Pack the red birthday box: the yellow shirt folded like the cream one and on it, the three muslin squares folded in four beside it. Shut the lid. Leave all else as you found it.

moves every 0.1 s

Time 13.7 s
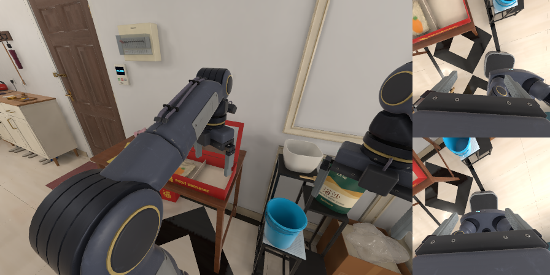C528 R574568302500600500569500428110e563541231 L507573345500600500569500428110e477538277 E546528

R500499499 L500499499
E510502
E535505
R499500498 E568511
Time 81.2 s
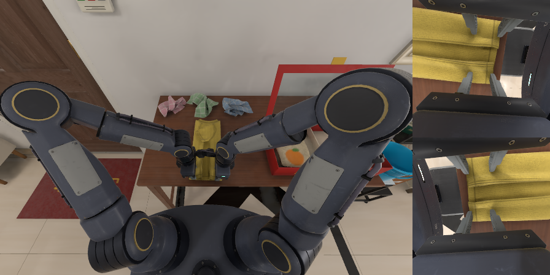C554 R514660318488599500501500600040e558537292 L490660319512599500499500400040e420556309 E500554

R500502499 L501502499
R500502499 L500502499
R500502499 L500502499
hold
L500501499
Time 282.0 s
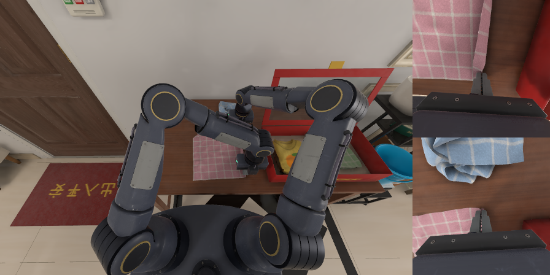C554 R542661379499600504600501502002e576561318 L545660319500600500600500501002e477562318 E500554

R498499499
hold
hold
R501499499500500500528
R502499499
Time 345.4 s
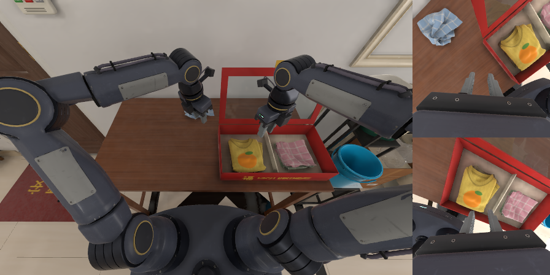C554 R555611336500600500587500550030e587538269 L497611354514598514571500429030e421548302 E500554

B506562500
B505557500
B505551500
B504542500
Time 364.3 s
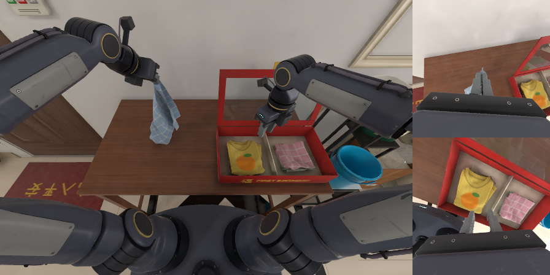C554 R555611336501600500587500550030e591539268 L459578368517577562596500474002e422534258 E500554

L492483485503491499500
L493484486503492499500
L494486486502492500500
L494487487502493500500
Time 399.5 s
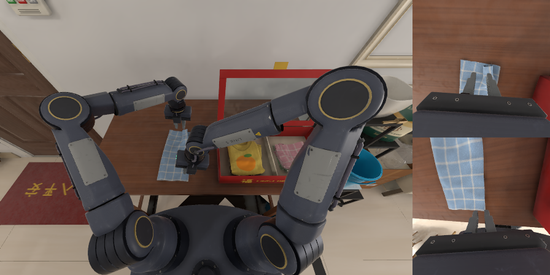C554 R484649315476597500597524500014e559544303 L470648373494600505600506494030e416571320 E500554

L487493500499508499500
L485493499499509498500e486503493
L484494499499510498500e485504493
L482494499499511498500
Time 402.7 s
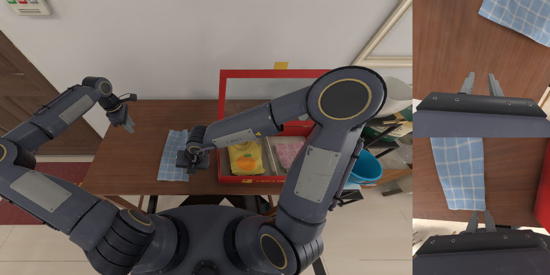C554 R484649315476597500597524500014e559544304 L416643366514599500521497402032e384582292 E500554

R499498503502499501500
R496497507504499502500
R493497511505499503500
R490496515507499505500e500502502
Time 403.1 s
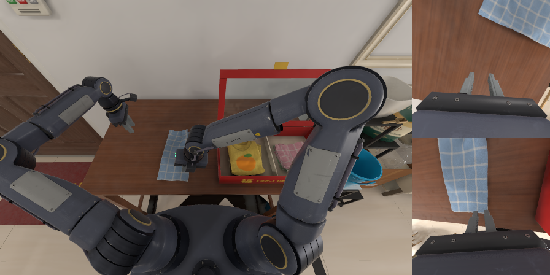C554 R482648318473596504596527503014e559543303 L416643366514599500521497402032e384582292 E500554

R488494518509499506500e501502503
R486491520510498507500e501502503
R482488522511497508500e500501503
R479486523512496510500e499502502
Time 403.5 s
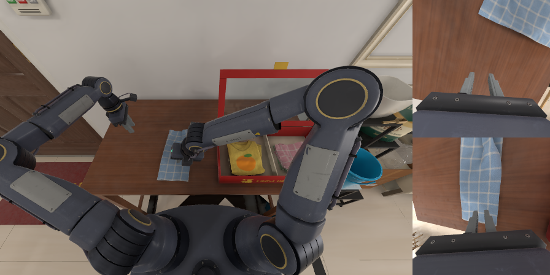C554 R475645327463592516593535510014e559544305 L416643366514599500521497402032e384581292 E500554

R476482523513495511500e500502502
R474479521513494512500e500502503
R472476520513492514500e500502504
R470474517513491514500e499503504
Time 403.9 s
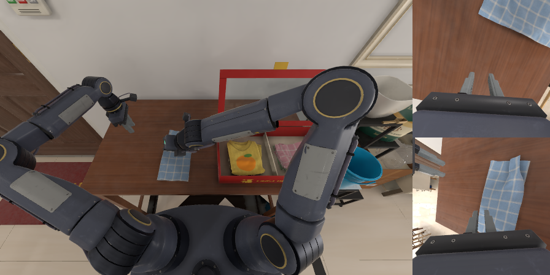C554 R464636336446579528584548526014e559545306 L416642366514599500521497402032e384581292 E500554

R470472512513489514500e499503504
R470470507513487514500e500503504
R472470501512485514500e500503504
R473472495510483512500e499503504
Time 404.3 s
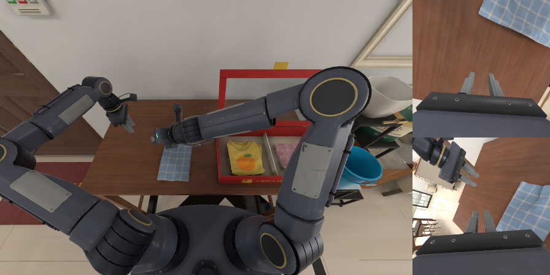C554 R451624340426561529566556550014e559547307 L416643366514599500521497402032e384581292 E500554

R476473489510481511500
R480476484509480509500e500504505
R486482482508479506500e499503503
R489488476508477504500e499504505
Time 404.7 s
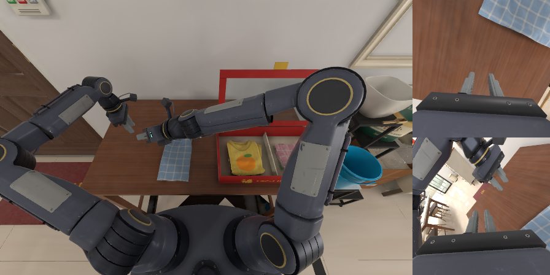C554 R441615334413548512540556573014e558548309 L416643366514599500521497402032e384581292 E500554

R495496476507477501500e500505506
R501501476507478498500e500505506
R508507478507479494500e500505506
R513512481507480491500e500504505
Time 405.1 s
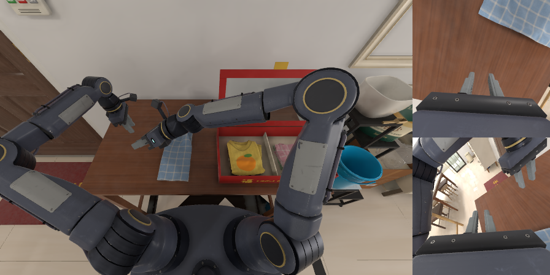C554 R441615325413549491518548586014e559550311 L416642366514599500521497402032e384581292 E500554

R518517486507481489500e499504505
R522521491507483487500e499505505
R525523497508486485500e499504505
R528523503508488483500e498504504
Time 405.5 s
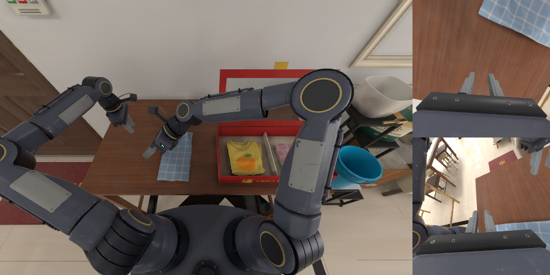C554 R450624321430567475500536593014e559551313 L416643366514599500521497402032e384581292 E500554

R530523508509490482500e498504504
R531522512509492483500e499504504
R530518515509494483500e499503504
R530516518510496483500e498503503
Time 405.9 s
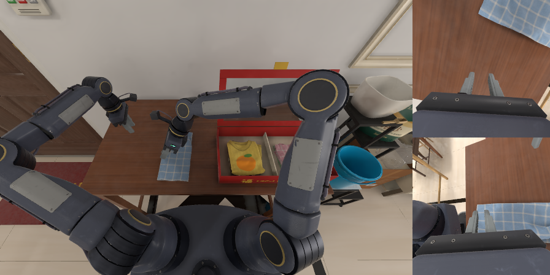C554 R463633326453585477496524597014e558553315 L416642366514599500521497402032e384581292 E500554

R530514521510497484500e499503503
R529512521509498485500e499503503
R525508520508500487500e499502502
R522505519508501489500e499502502
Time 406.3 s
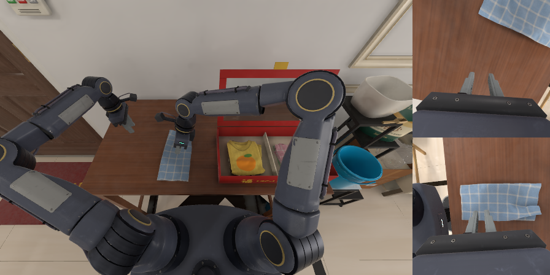C554 R474638335473596488497512599014e558554316 L416643366514599500521497402032e384581292 E500554

R520504518508501490500e499502502
R516502515507501492500e499502502
R512501511505501494500e498501502
R510500508503500495500e498501501
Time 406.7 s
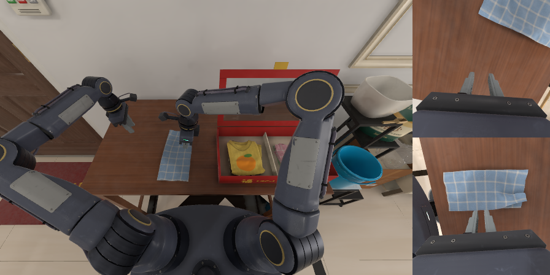C554 R481640342485599498500502600014e559554316 L416643366514599500521497402032e384581292 E500554

R506500505502500497500e499501501
hold
hold
R501499499
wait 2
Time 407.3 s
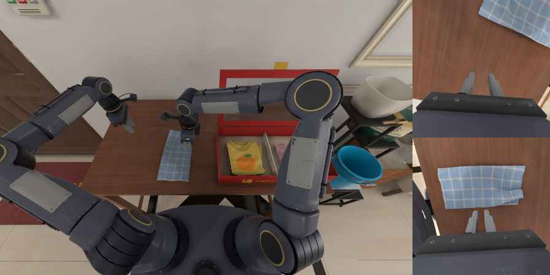C554 R483640344488599499500501600014e558555316 L416643366514599500521497402032e384581292 E500554

hold
hold
R502499499
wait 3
R501501499501500500518 L505499496500501500500
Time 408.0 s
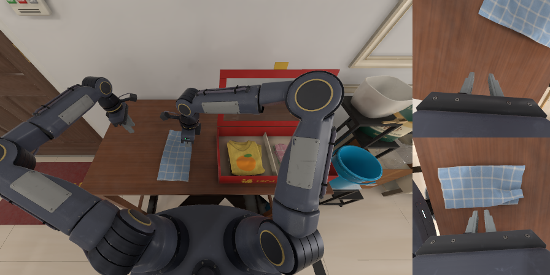C554 R483640344488599499500501600014e559554316 L416643366514599500521497402032e384581292 E500554

R501504499 L509499493500502500500
R501505499 L512499491501502501500
R501505499 L513500490501503501500
R501506499 L514500489500503500500
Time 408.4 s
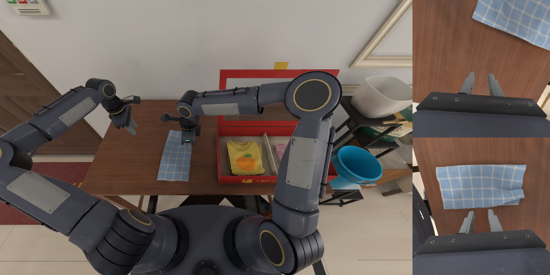C554 R483642343488599500500500600032e558555317 L420643363513599500518498402032e384580290 E500554

R501507499 L516500488500503500500
R500508499 L519501486501504500500
R501509499 L522502485501505500500e500499498
R500511499 L524503484501506501500
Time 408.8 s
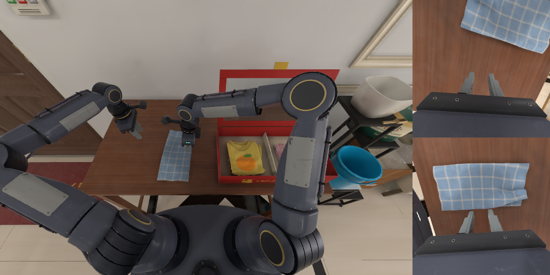C554 R483646343488599500500500600032e557556318 L428643358513599501512499401032e384578289 E500554

R500512499 L525503484500506501500
R501512499 L527504484500505500500
R501512499 L528506484501504500500e502501505
R500512499 L529508484501503500500
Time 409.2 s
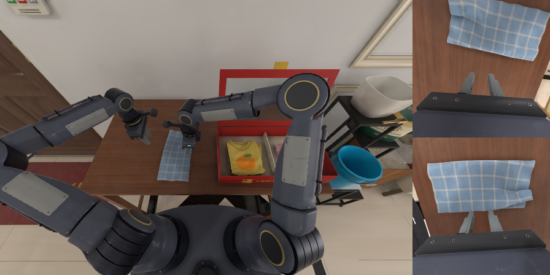C554 R483651343488599500500500600032e556558320 L439646351512599500505500400032e385577290 E500554

R500512499 L528510485500503500500
R501511500 L524512488
R501510500 L521513491500502500500
R500508499 L515513494
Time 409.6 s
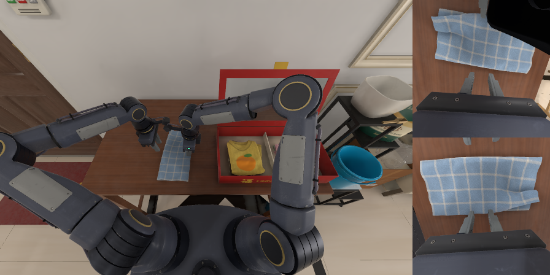C554 R483656344488599500500500600032e555560321 L448650347512599500502500400032e387577294 E500554

R500508498 L510513496
R501506499 L507513498e499510508
R501505500 L505513498
R500505500 L504513498
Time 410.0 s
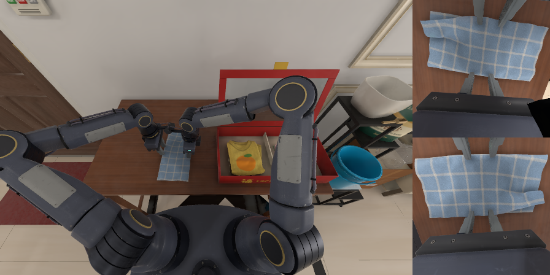C554 R482660343488599500500500600032e554561322 L453658346512599500501500400032e387581297 E500554

R500504499 L503511499
R501502499 L502507499
hold
L501499499
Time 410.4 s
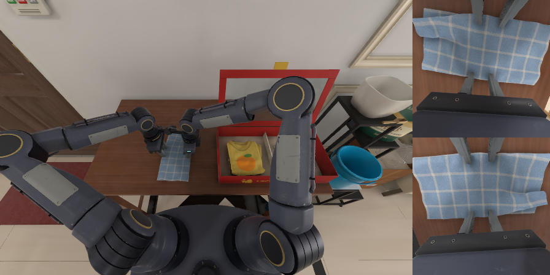C554 R482661343488599500500500600032e553562323 L453661345512599500501500400032e387583298 E500554

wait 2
R500500499 L501500499
R500501499 L501501499
R501502499 L501502499
R501502499
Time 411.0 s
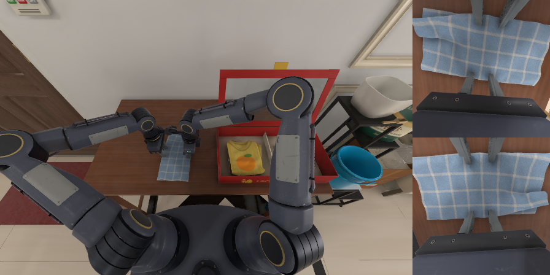C554 R482662343488599500500500600032e553562323 L453661345512599500501500400032e387583299 E500554

L501501499
R500501500 L501502500
R500502500 L501502500
L501502499
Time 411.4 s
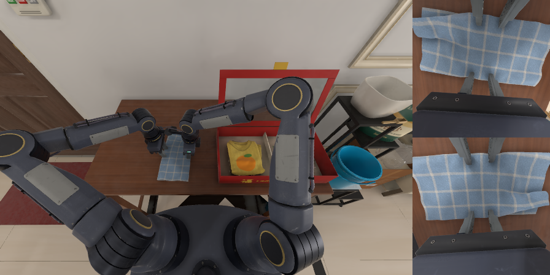C554 R482662344488599500500500600032e553562323 L453662346512599500501500400032e387583299 E500554

hold
hold
R500501499 L501502500500500500491
R498501499
R496501499 L501501499
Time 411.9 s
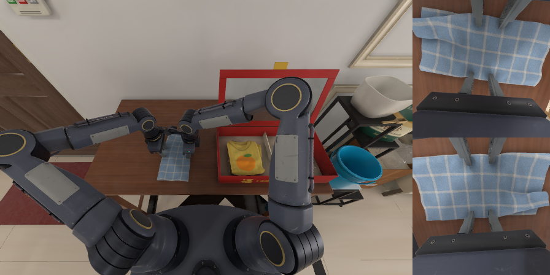C554 R481662344488599500500500600032e552562323 L453662346512599499501499400032e387583300 E500554

R495501499
R495501499 L500501499501500499491
R495501499
R495501499 L500501500501500500493
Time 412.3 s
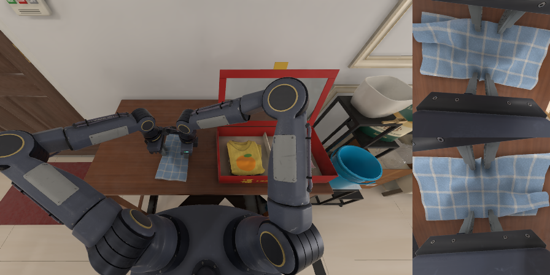C554 R479662344488599500500500600032e550563324 L453662345513599500501500400016e387583299 E500554

R496501499
R496501499 L501502500500500500496
R496501498
R496501498 L500501499500500500497
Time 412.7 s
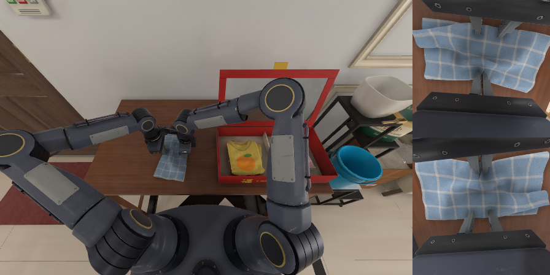C554 R477662344488599500500500600032e549563324 L454662346512599500501500400002e387583299 E500554

hold
hold
R500501499
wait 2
R500501499500500500491
hold
R500502499
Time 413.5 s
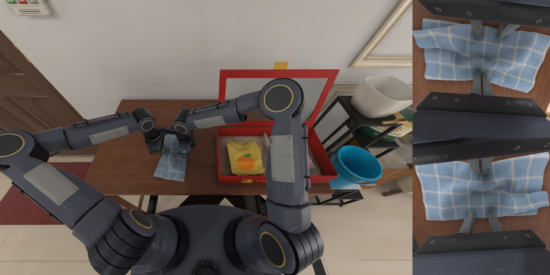C554 R477662344488599500500500600025e548563324 L453662346512599500501500400002e387583299 E500554

R500502499500500500491
hold
R500502499500500500493
hold
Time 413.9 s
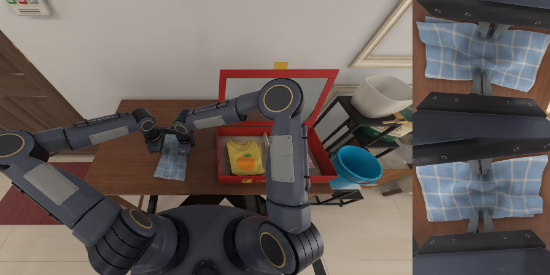C554 R477662344488599500500500600009e548563324 L453662346512599500501500400002e387583299 E500554

R501502498500499500497
hold
R501502499500500501497
hold
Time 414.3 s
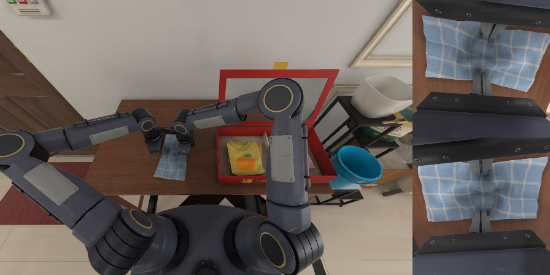C554 R477662344488599501500499600001e548563324 L453662346512599500501500400002e387583299 E500554

R501502498500500500500
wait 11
R501503499
hold
hold
hold
R501501499
R501499499 L501500499
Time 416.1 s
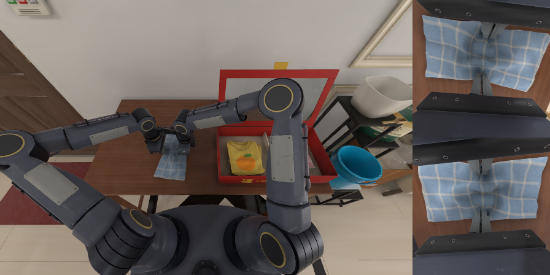C554 R477662344488599501500499600001e548563324 L453662346512599500501500400002e387583299 E500554

R501495499 L500498499
R501492499 L500497499
R501490499499500500500 L501496498
R501491499 L501496499500501500500
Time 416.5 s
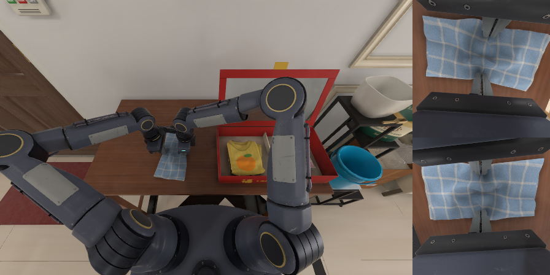C554 R477660344488599500500500600001e549562323 L453661345512599500501500400002e387582298 E500554

R501493499 L501496499
R501495499 L500497499
R501496499 L500498499
hold
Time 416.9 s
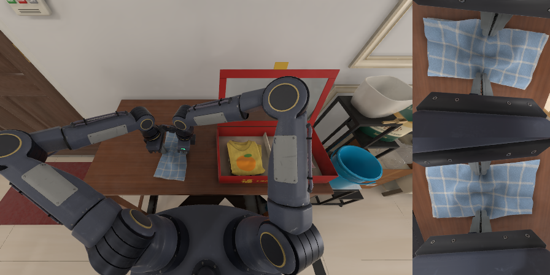C554 R477657344488599500500500600001e550561322 L453660345512599500500500400002e387582298 E500554

hold
hold
R498501499
R496502498
R496503497
